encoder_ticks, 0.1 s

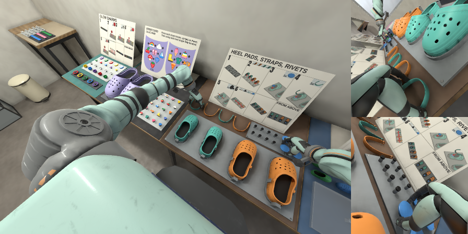R joints 55 62 -78 93 52 -31 50, 533 -240 15, 6 3 -100, 90 43 7, 20, tips 13 17 105, 13 63 105, 5 37 60. L joints 47 36 -31 53 115 -92 -57, 539 238 7, 0 0 -100, -2 100 0, 41, tips 13 -3 105, 13 -76 105, 5 -37 59. Torso joints 290. Base. Camera 94 42 594, 43 35 -83, 57 -82 -5
2677,2751,1166,3100,2644,1694,2619,20,13,17,105,13,63,105,5,37,60,2585,2453,1697,2648,3351,998,1403,41,13,-3,105,13,-76,105,5,-37,59,290,0,0,2048

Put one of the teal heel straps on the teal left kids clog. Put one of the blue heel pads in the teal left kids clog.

2692,2772,1170,3134,2663,1670,2629,4,13,23,104,13,57,104,5,37,57,2583,2470,1697,2686,3361,986,1435,26,13,-9,104,13,-71,105,5,-37,56,290,0,0,2048
